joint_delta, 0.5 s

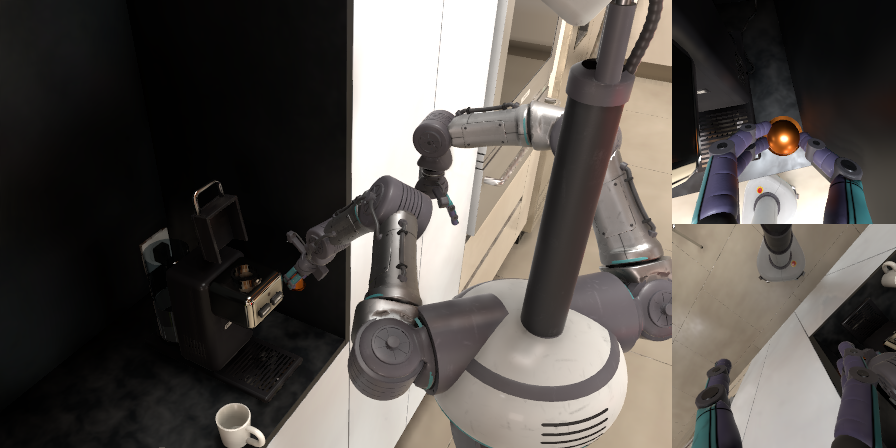R joints 144 -3 46 81 -25 -73 -41, 326 3 366, 0 0 -100, 0 100 0, 83, tips 0 -50 96, 8 49 97, -8 49 97. L joints 114 -23 -25 84 49 -12 91, 469 208 178, 46 26 -85, 49 -87 0, 20, tips 0 16 96, 8 -15 97, -8 -16 97. Torso joints 517. Camera -508 387 990, 80 -21 -57, -26 -97 0

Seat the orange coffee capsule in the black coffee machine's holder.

R500499500498500499500500 L749563557629290431568485t500488496i500509497m500510497
